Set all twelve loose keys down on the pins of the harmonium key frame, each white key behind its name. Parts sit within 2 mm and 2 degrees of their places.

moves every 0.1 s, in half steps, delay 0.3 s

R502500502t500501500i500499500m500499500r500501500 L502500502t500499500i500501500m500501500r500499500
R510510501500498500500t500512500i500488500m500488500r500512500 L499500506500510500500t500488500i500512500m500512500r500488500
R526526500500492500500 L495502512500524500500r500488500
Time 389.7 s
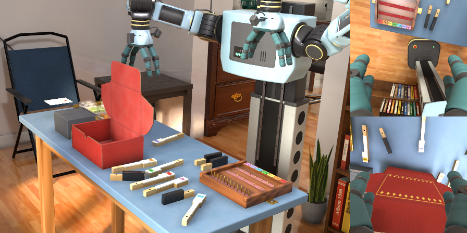C518 R473584632500600500572500431112t519434631i519566631m481566631r481434631e470540708 L567563586500600500428500569112t519566631i519434631m481434631r481566631e642522577

R542562496500488500500t500511499i500489499m500489499r500511499 L490510523500552500500t500489500i500511500m500511500r500489500
R554604493500484500500t500511499i500490499m500490499r500510499 L485522533500580500500t500489500i500511500m500511500r500489500
R560638493500482500500t500512500i500489500m500489500r500511500 L479540542500604500500t500489500i500511500m500511500r500489500e473506488
R560660493500482500500t500513500i500488500m500488500r500512500 L476558546500616500500t500489500i500511500m500511500r500489500e467510485
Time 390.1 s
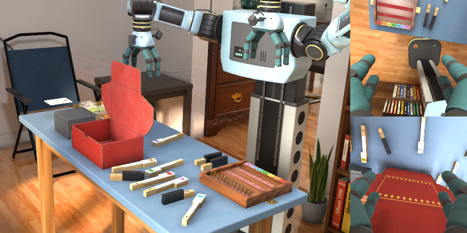C518 R475586632500600500573500432095t519445631i519556632m481556632r481444632e470540707 L567563587500600500433500574095t519555631i519444631m481444631r481556631e642522577

R556662495498482500500t500513500i500488500m500488500r500512500 L472576549500622500500t500489500i500511500m500511500r500489500e462514481
R554654497498484498500t500512500i500488500m500488500r500512500 L474592550500624502500t500489500i500511500m500511500r500489500e458520479
R546626498498486498500t500512500i500488500m500488500r500512500 L474604550502624502500t500489500i500511500m500511500r500489500
R536594499498490498500t500512500i500488500m500488500r500512500 L474616550502624502500t500488500i500511500m500511500r500488500
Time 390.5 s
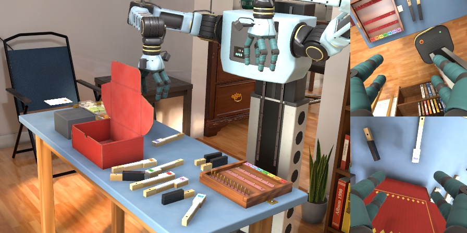C518 R483607630499600501579501439068t519460631i519543631m481543631r481457631e469546705 L563570593501600500480501598070t519542631i519456631m481456631r481544631e638523575

R524558500498492500500t500512500i500488500m500488500r500512500 L474622550502624500500t500488500i500512500m500512500r500488500
Rt500505500i500488500m500488500r500512500 L474628550500626500500i500512500m500512500r500488500e432536476
R506512501500498500500t500504500i500495500m500495500r500505500 L474632552500626502500t500494499i500506499m500506499r500494499e424538480
Ri500495500m500495500r500505500 L474632552500626502500i500506499m500506499r500494499e418542485
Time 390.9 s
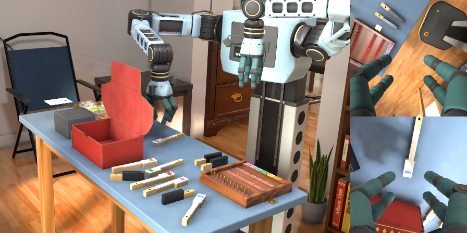C518 R490626629500600500583500445039t519475631i519529631m481529631r481471631e469554701 L559586600501600500545500589043t519528632i519469632m481469632r481531632e631526572

Rt500505499i500495498m500495498r500505498 L476632552502626502500t500496499i500505499m500505499r500495499e413550489
Rt500501500i500498500m500498500r500502500 L474630550502624502500t500493498i500511497m500511497r500489497e411554493
Ri500499500m500499500r500501500 L476620548502620502500t500498500i500504499m500504499r500496499
L478608544500610502500t500494498i500510497m500510497r500490497
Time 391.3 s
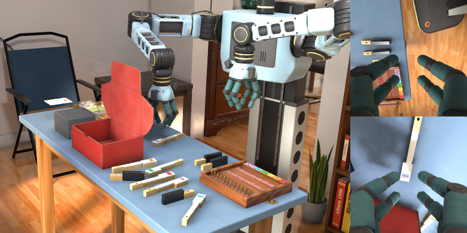C518 R491629629500600500584500446025t519481631i519521631m481521631r481479631e469556700 L555607608501600499591500542026t519520631i519478631m481478631r481522631e619532569

L483586538500590502500t500503502i500497502m500497502r500504502
L486562527500568502500t500504501i500496502m500496502
L494538519500542502500r500506502
hold
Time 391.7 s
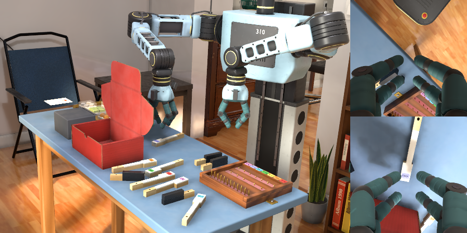C518 R491629629500600500584500446022t519481631i519519631m481519631r481481631e469556700 L551625615501600500598499480012t519514629i519486629m481486629r481513629e605540568

L500508504500510500500
hold
hold
hold
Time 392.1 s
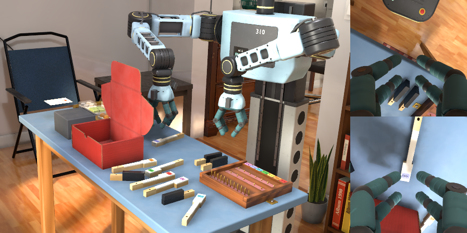C518 R491629629500600500584500446022t519481631i519519631m481519631r481481631e469556700 L549631618500600500591500458022t519519631i519482631m481482631r481519631e599544569

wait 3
R502498502 L502498502
hold
hold
R502498502 B501500499
B504497490
B509492475
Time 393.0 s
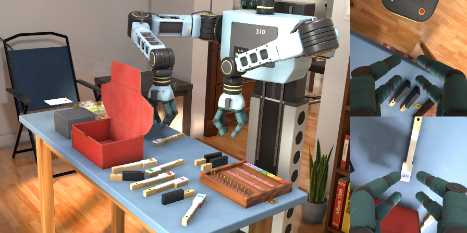C518 R491629629500600500584500446022t519481631i519519631m481519631r481481631e469556700 L549632618500600500590500457022t519519631i519481631m481481631r481519631e599545569

B514487457
B519483444
B522480434
B524478430
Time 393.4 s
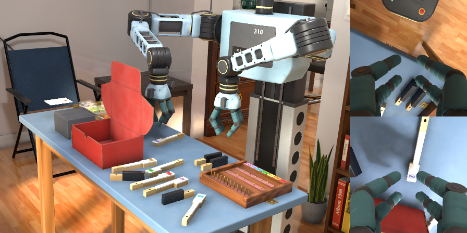C518 R486629633500600500582500442022t519481631i519519631m481519631r481481631e468556704 L544631619500600500588500452022t519519631i519481631m481481631r481519631e593545569

B523478430
B521480436
B518484446
L506498499500500502500 B514488460
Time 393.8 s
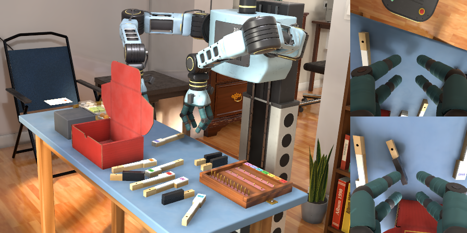C518 R465629654500600500569500428022t519481631i519519631m481519631r481481631e461556725 L519632629500600500577500437022t519519631i519481631m481481631r481519631e560545570

B508493477
hold
hold
hold
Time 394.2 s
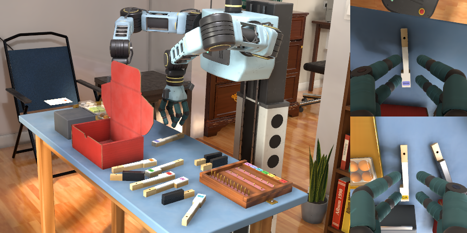C518 R452629673500600500558499419022t519481631i519519631m481519631r481481631e459556746 L502632640500600500567499426022t519519631i519481631m481481631r481519631e531545576

hold
hold
hold
hold
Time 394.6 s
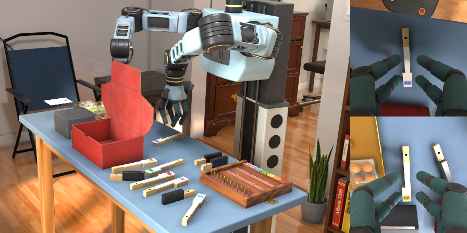C518 R453629673500600500558500418022t519481631i519519631m481519631r481481631e459556747 L502631640500600500567500426022t519519631i519481631m481481631r481519631e529545576

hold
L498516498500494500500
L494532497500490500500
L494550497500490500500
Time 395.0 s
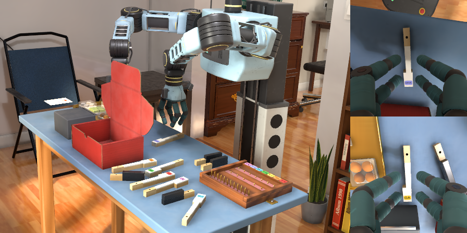C518 R452629673500600500558500418022t519481631i519519631m481519631r481481631e459556747 L502631640500600500567500426022t519519631i519481631m481481631r481519631e529545576

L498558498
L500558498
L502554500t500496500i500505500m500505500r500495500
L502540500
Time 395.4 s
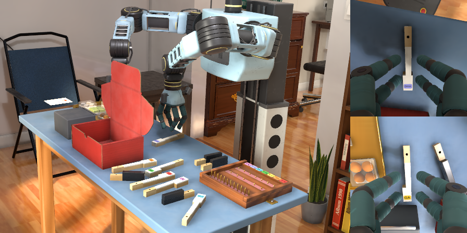C518 R452629673500600500558500418022t519481631i519519631m481519631r481481631e459556747 L501636640500600500570500429022t519519631i519481631m481481631r481519631e528547577

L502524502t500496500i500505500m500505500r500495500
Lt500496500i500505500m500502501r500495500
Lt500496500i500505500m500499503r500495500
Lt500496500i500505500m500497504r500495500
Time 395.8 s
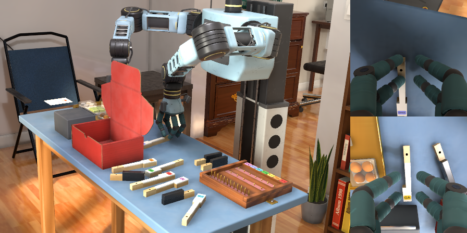C518 R452629673500600500558500418022t519481631i519519631m481519631r481481631e459556747 L500643640499600500571501429015t519516631i519485631m481489629r481515631e526551578

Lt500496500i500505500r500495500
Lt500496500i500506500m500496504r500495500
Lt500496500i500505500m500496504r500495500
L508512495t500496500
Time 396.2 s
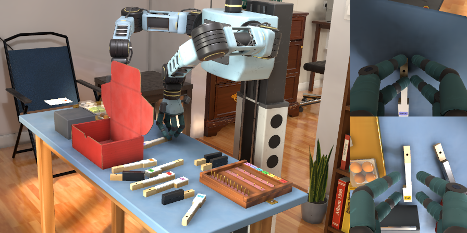C518 R452629673500600500558500418022t519481631i519519631m481519631r481481631e458556747 L500644640498600500570501429005t519511631i519490631m481495627r481510631e526552578

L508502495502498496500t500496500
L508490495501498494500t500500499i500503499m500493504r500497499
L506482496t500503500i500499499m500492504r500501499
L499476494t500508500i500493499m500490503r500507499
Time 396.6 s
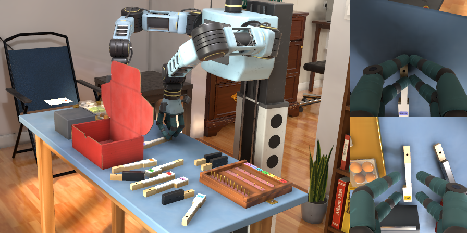C518 R452629673500600500558500418022t519481631i519519631m481519631r481481631e458556747 L500644640498600500570501429000t519507631i519494632m481495627r481507632e526552578

L485476487t500510500i500488499m500491501r500512499
L468480477500502498500t500509500i500489500m500493500r500511500
L457488469t500505500
L455494468
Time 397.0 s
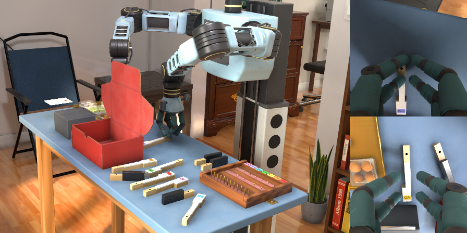C518 R452629673500600500558500418022t519481631i519519631m481519631r481481631e459556747 L500641639501600500571500430006t519512631i519490631m481486631r481510631e527551578

L464498473500502500500
L474498482
L487498489
hold
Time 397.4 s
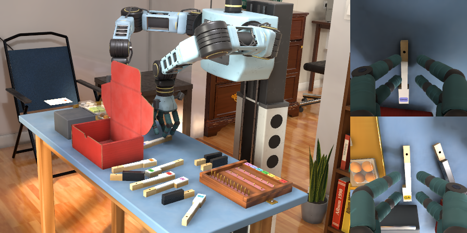C518 R452629673500600500558500418022t519481631i519519631m481519631r481481631e459556747 L494639635502600500570499429021t519519631i519482631m481481631r481519631e528550576

hold
L500500500
hold
hold
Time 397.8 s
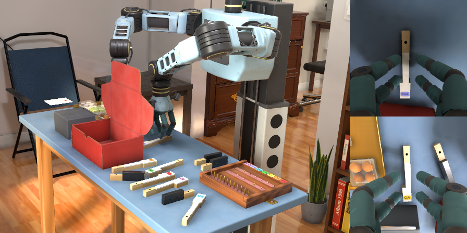C518 R452629673500600500558500418022t519481631i519519631m481519631r481481631e459556747 L491639633502600500570499429022t519519631i519481631m481481631r481519631e528550576

L494510501500500502500
L488520499498500504500
L488530499
L494532499t500495500i500506500m500504500r500494500
L500526500
L502518500t500495500i500506500m500504500e494504504
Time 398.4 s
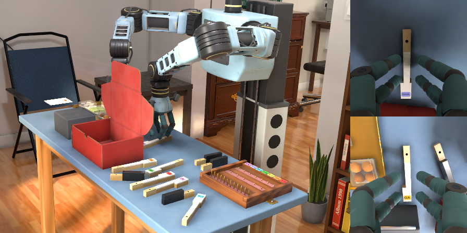C518 R452629673500600500558500418022t519481631i519519631m481519631r481481631e459556747 L490641633501600500570500428022t519519631i519481631m481481631r481519631e528551576

Lt500495500i500506500m500504500r500494500
Lt500495500i500506500m500504500r500494500
Lt500499500i500501500m500504501r500499500
Lt500497499i500505498m500503499r500496498
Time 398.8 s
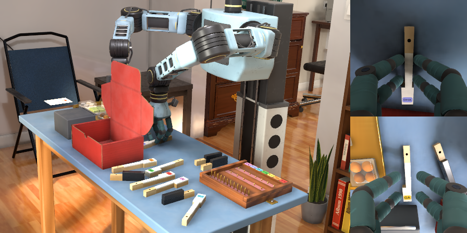C518 R452629673500600500558500418022t519481631i519519631m481519631r481481631e459556747 L489645633500600500570500429012t519514631i519486631m481484631r481514631e526553577

Lt500492496i500513494m500510496r500488495
Lt500487494i500520490m500516492r500481491
L502496500t500486494i500522489m500518491r500480490
L502476500m500518491
L502448498
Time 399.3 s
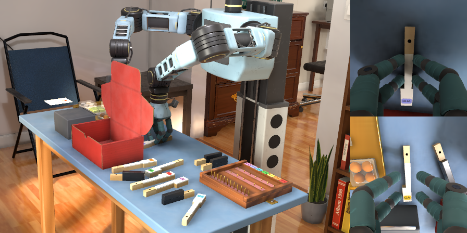C518 R452629673500600500558500418022t519481631i519519631m481519631r481481631e459556747 L489645633500600500570500429008t519512631i519488632m481487631r481511631e526552578

L505406494500494500500i500521490
L511370487500484500500
L526346470500464500500
L540340452500444500500e591430456
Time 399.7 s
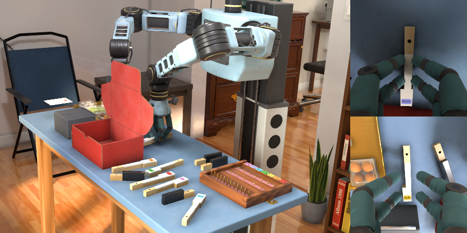C518 R452629673500600500558500418022t519481631i519519631m481519631r481481631e459556747 L489641633500600500570500429007t519511631i519488631m481488631r481511631e527551577

L556350431502418500500e616438450
L569366414502398500500e636454448
L576388401500384498500e646476450
L582408397500376498500e651500455
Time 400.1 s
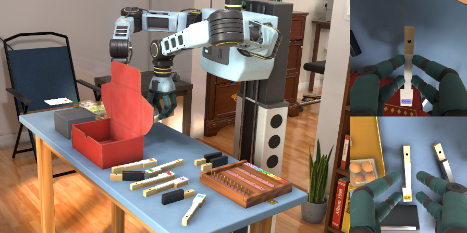C518 R452629673500600500558500418022t519481631i519519631m481519631r481481631e459556747 L493619628499600500583501444007t519511631i519488631m481488631r481511631e536541572

L583428395500374498500e649522463
L585444394500372498500e644542474
L585458392500370498500e641562482
L585468392500370498500e634576493
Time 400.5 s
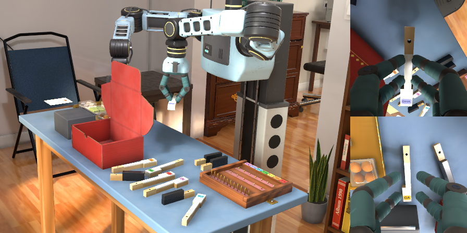C518 R452629673500600500558500418022t519481631i519519631m481519631r481481631e459556747 L504601613499600500600501501007t519511631i519488631m481488631r481511631e559536564

L583478393500370498500
L583486393500370498500
L583494395500370496500
L585502394500370496500
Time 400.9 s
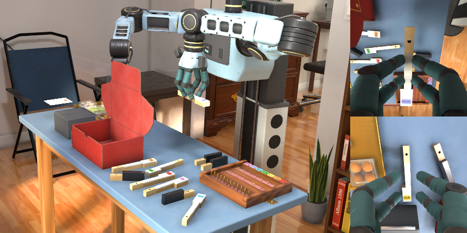C518 R452629673500600500558500418022t519481631i519519631m481519631r481481631e459556747 L516594596498600500577501564007t519511631i519488631m481488631r481511631e582544560

L585514392500370496500
L585528394500370498500
L584554397500374498500e585544555
L578582403498382496500e581522555
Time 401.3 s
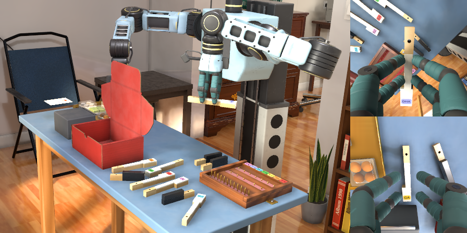C518 R452629673500600500558500418022t519481631i519519631m481519631r481481631e459556747 L529593579499600501519499598007t519511631i519488631m481488631r481511631e599559563

L560618427498412496500
L538644455496444496500
L520654478e530502524
L511648493
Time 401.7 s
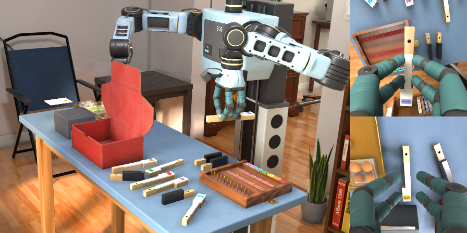C518 R452629673500600500558500418022t519481631i519519631m481519631r481481631e458556747 L540602563499600502456498590007t519511631i519488631m481488631r481511631e612568571

L506618499498496500500
L504586502
L504550502
hold
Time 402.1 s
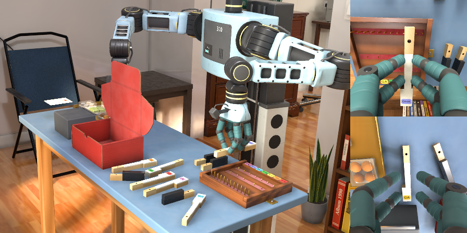C518 R452629673500600500558500418022t519481631i519519631m481519631r481481631e458556747 L544625559500600501441500581007t519511631i519488631m481488631r481511631e618568575

hold
hold
hold
hold
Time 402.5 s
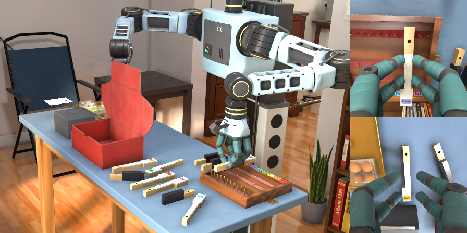C518 R452629673500600500558500418022t519481631i519519631m481519631r481481631e458556747 L544633559500600500441500580007t519511631i519488631m481488631r481511631e618568575

hold
L500498504
hold
hold
L500498504
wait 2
L496500504502500498500
L492502505503500494500
L492508505
L496514502
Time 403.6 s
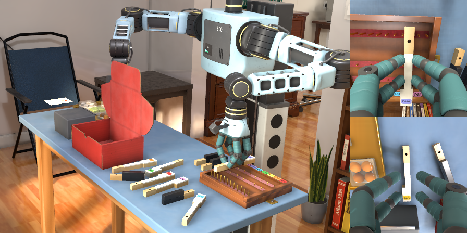C518 R452629673500600500558500418022t519481631i519519631m481519631r481481631e458556747 L544633559500600500441500580007t519511631i519488631m481488631r481511631e618568575

L500520502t500488495m500519490r500482491
L502522504t500491496i500516493m500514493r500486494
L502526504498500502500t500497499i500506498m500505498r500495498
L500528504497502506500t500501500i500499500m500499500r500501500
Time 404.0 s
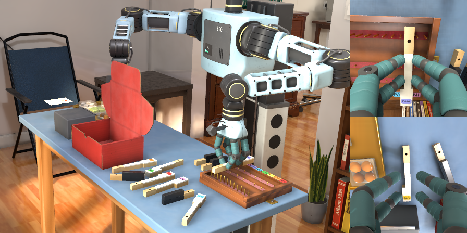C518 R452629673500600500558500418022t519481631i519519631m481519631r481481631e458556747 L543635560503600502441500580007t519511631i519488631m481488631r481511631e616567573

L502522504t500503500i500497500m500497500r500503500
Lt500504500i500496500m500496500r500504500
hold
L500496504498500500500i500497500m500499500r500503500e502506502
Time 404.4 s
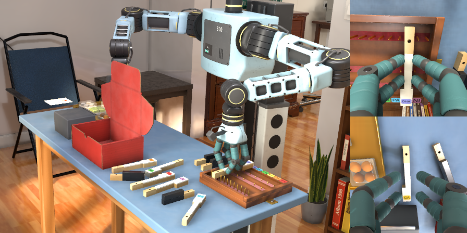C518 R452629673500600500558500418022t519481631i519519631m481519631r481481631e459556747 L543639560502600501441500581009t519512631i519487632m481486631r481512631e615566572

L498478502i500498499e500508502
L490462499t500503500i500497499m500498500r500504500
L457454488500498500500r500503500
L416456475500496500500
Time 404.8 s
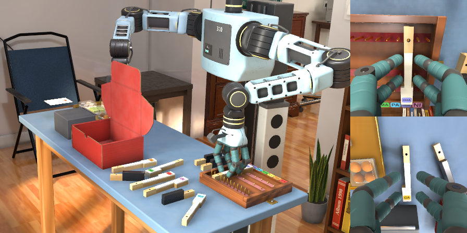C518 R452629673500600500558500418022t519481631i519519631m481519631r481481631e459556747 L543640560500600500441500581016t519516631i519484632m481483631r481515631e616566573

L374466460500494500500
L349476450500492500500
L337488447500492502500
L333496450498492502500
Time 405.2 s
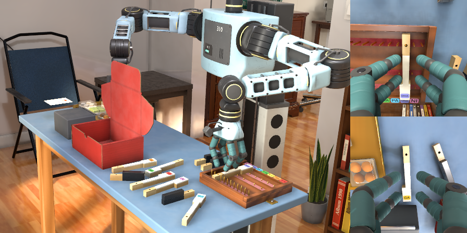C518 R452629673500600500558500418022t519481631i519519631m481519631r481481631e458556747 L540635559500600500441500581021t519519631i519481631m481482631r481518631e612566570

L342508455498492504500
L358516460
L397526471498496504500
L434530483
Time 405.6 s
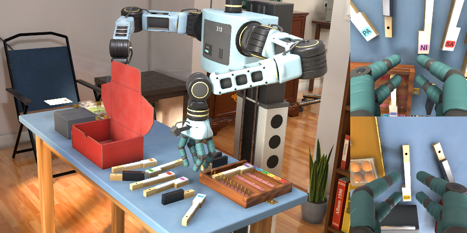C518 R452629673500600500558500418022t519481631i519519631m481519631r481481631e458556747 L514632550501600501437500578022t519519631i519481631m481481631r481519631e587557559

L469524493498498502500
hold
hold
hold
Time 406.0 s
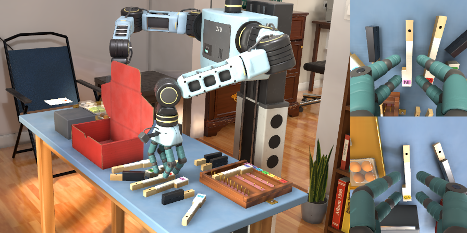C518 R452629673500600500558500418022t519481631i519519631m481519631r481481631e459556747 L496636545501600501435500576022t519519631i519481631m481481631r481519631e567555558

hold
L504512500
L508526499
L508538499
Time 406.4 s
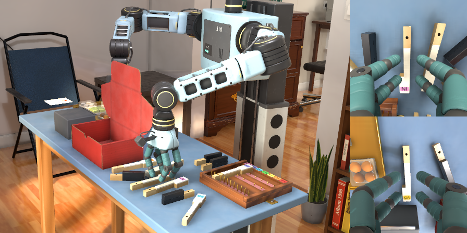C518 R452629673500600500558500418022t519481631i519519631m481519631r481481631e459556747 L494638544500600500435500576022t519519631i519481631m481481631r481519631e565556559

L506542501t500495500i500505500m500504500r500494500
L502534502
L502522502t500495500m500504500r500494500
Lt500495500i500505500m500504500r500494500
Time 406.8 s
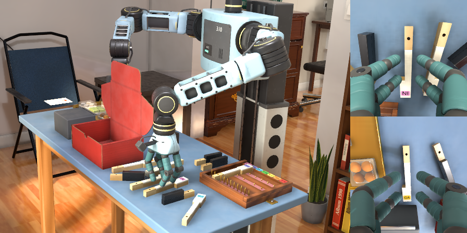C518 R452629673500600500558500418022t519481631i519519631m481519631r481481631e459556747 L495642544500600500435500576022t519519631i519481631m481481631r481519631e565557559

Lt500495500i500505500m500504500r500494500
L502500502t500497500m500504500r500499500
Lt500497498i500505498m500505498r500494497
Lt500492496i500512495m500512495r500487494
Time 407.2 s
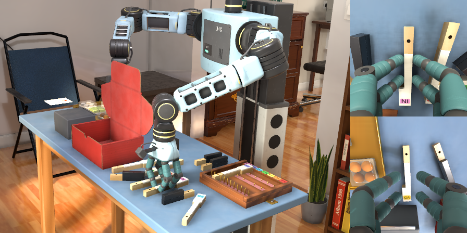C518 R452629673500600500558500418022t519481631i519519631m481519631r481481631e459556747 L495645544500600500435500576010t519513631i519486631m481486631r481512632e563559559

Lt500488494i500518491m500518491r500480490
L502496502t500488494i500519491m500519491
L502476502498502500500i500518491
L508452505t500489495
L534426517
L567414534500504500500
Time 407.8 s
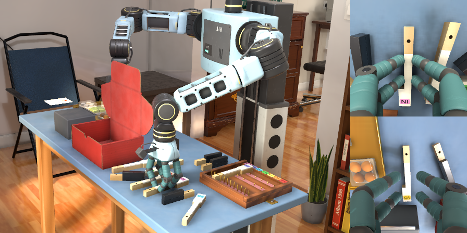C518 R452629673500600500558500418022t519481631i519519631m481519631r481481631e459556747 L495646544500600500435500576007t519511630i519488631m481487631r481510631e563559559

L607422553500506500500
L636438567500508500500
L653460575502508498500
L657478579502508498500
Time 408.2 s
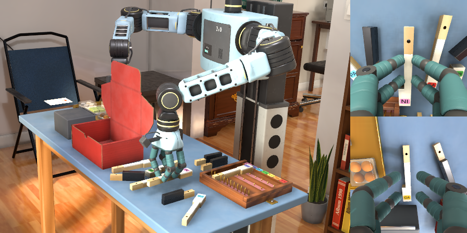C518 R452629673500600500558500418022t519481631i519519631m481519631r481481631e459556747 L499637545500600499436500577007t519511630i519488631m481487631r481510631e571556558

L651496578502508498500e654550563
L634508569502508498500e634548569
L599520554
L561528535502504498500
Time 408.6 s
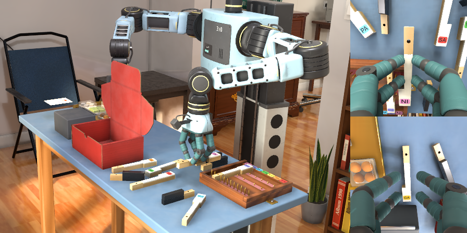C518 R452629673500600500558500418022t519481631i519519631m481519631r481481631e459556747 L520629555499600499439500579007t519511630i519488631m481487631r481510631e596559561

L532524519
hold
hold
hold
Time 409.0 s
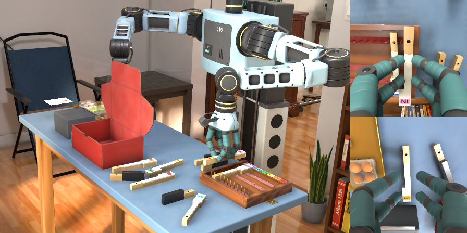C518 R452629673500600500558500418022t519481631i519519631m481519631r481481631e459556747 L538631564499600499442500581007t519511630i519488631m481487631r481510631e614566571

hold
hold
L498500502504496496500
L496502502505494492500
